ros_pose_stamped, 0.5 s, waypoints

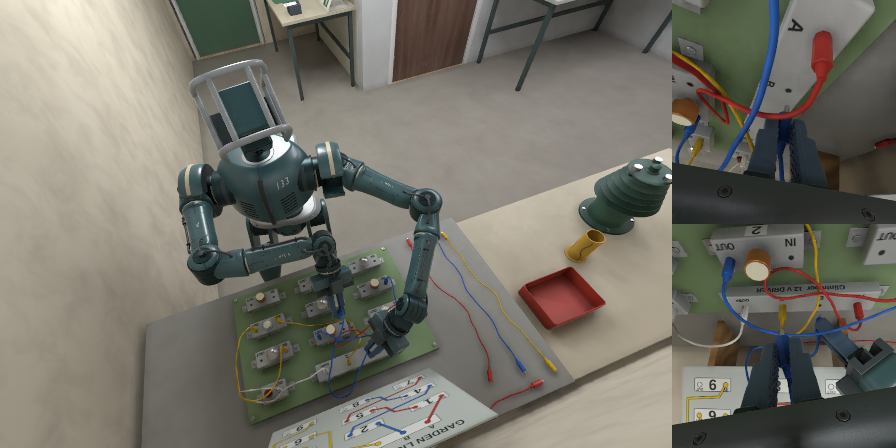R 467 161 176, 62 3 -78, -27 95 -17, 12. L 566 234 88, 20 -54 -82, 94 35 0, 12. Base. Camera 776 179 1005, -60 2 -80, 15 98 -9
right_pose: {position: {x: 0.4675, y: 0.1606, z: 0.1761}, orientation: {x: -0.158, y: 0.931, z: -0.038, w: 0.326}}
right_gripper: {position: 0.0123}
left_pose: {position: {x: 0.5657, y: 0.2338, z: 0.0882}, orientation: {x: 0.545, y: 0.783, z: -0.171, w: 0.245}}
left_gripper: {position: 0.0123}
base: {forward: 0.0000, left: 0.0000, turn_left: 0.000}

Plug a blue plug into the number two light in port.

right_pose: {position: {x: 0.4689, y: 0.1644, z: 0.0876}, orientation: {x: -0.088, y: 0.933, z: 0.033, w: 0.347}}
right_gripper: {position: 0.0002}
left_pose: {position: {x: 0.5657, y: 0.2336, z: 0.0884}, orientation: {x: 0.545, y: 0.783, z: -0.172, w: 0.245}}
left_gripper: {position: 0.0000}
